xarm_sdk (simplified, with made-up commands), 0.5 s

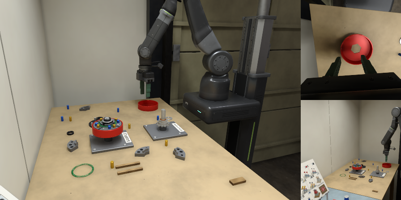R 377 -161 77, 1 1 -100, -19 98 1, 54. Base. Camera 691 882 395, -30 -90 -31, -95 31 1
arm.set_servo_cartesian([376.5, -160.8, 76.7, 179.6, 0.4, -169.2])
arm.set_gripper_position(419)
base.move(0.0, 0.0, 0.0)

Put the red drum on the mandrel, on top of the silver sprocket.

arm.set_servo_cartesian([375.7, -195.8, 68.6, 180.1, 0.0, -170.2])
base.move(0.1, -0.1, 0.0)
